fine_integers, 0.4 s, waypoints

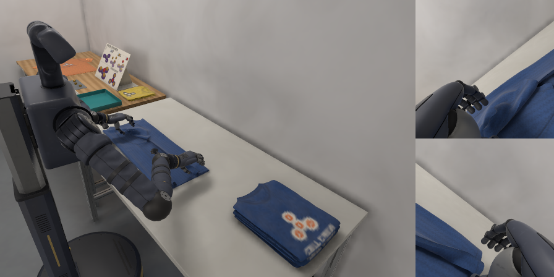R 536 -156 50, 48 6 -87, 87 11 49, 53, tips 15 13 125, 21 81 125, 4 81 125, -12 82 122, -27 83 110. L 394 334 54, 48 6 -87, -87 -11 -48, 53, tips 15 -13 124, 21 -81 125, 4 -80 125, -13 -81 121, -28 -84 109. Base. Camera -37 -1074 876, 49 70 -52, 83 -55 5
53615,-15576,5020,18208,20640,5327,5288,1468,1301,12457,2103,8075,12543,355,8104,12550,-1243,8160,12192,-2720,8317,10958,39402,33405,5384,-20434,17992,-4624,5280,1485,-1278,12410,2123,-8068,12513,376,-8047,12506,-1269,-8098,12143,-2775,-8356,10947,0,0,0

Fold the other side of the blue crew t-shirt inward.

54134,-15129,5086,19252,21991,3350,5839,1468,966,12457,2105,8367,12543,353,8395,12548,-1244,8452,12192,-2725,8625,10957,41907,33320,5509,-21747,19163,-2843,5797,1481,-991,12410,2124,-8330,12513,374,-8405,12504,-1271,-8443,12143,-2780,-8663,10947,5,0,-4
